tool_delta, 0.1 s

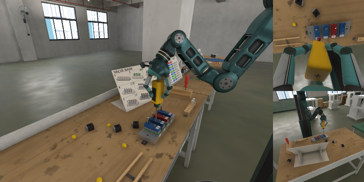R 99 251 583, 1 100 1, 95 -1 32, 42, tips 0 -29 152, 26 15 152, -25 15 152. Base. Camera 493, 0 38 93, 100 -1 0

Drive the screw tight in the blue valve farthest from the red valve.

R500499506501500500485t500524489i469485483m529488485 B500500500
